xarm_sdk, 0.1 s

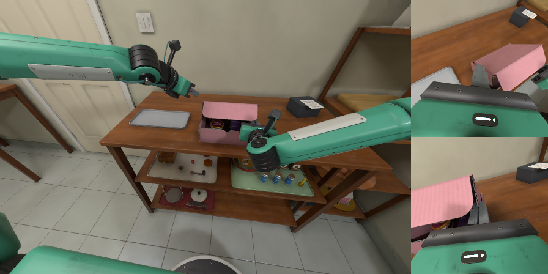R 609 -111 101, 99 -4 -15, -4 -100 -5, 2. L 634 123 192, 67 -46 -59, -61 -78 -9, 0. Base. Head 8 40. Camera 138 13 402, 76 11 -65, 14 -99 0
right.set_servo_cartesian([608.8, -111.1, 101.5, -161.9, -80.9, -20.4])
right.set_gripper_position(18)
left.set_servo_cartesian([633.5, 122.5, 192.1, -171.7, -53.5, -44.8])
left.set_gripper_position(0)
base.move(0.0, 0.0, 0.0)
head.move(8.1, 40.0)

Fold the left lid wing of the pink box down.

right.set_servo_cartesian([608.8, -111.0, 101.1, -161.9, -80.8, -20.4])
right.set_gripper_position(0)
left.set_servo_cartesian([645.9, 92.7, 201.9, -174.1, -48.6, -50.4])
head.move(8.1, 40.1)
